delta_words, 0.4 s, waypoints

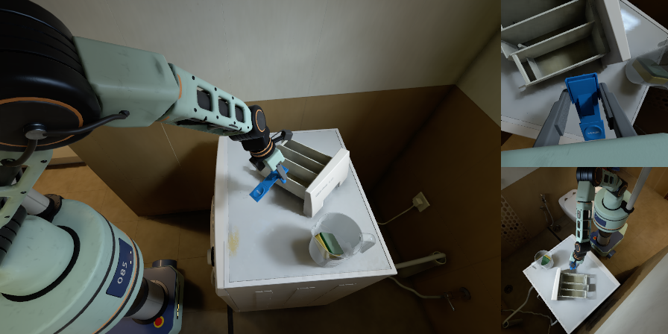R 75 581 397, 40 91 1, 59 -25 -77, 40. Camera 733, -2 81 59, 100 2 0

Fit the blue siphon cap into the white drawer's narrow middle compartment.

R right 3 up 4 away 51 tipnear 12 ccw 27 tipleft 5 close 10
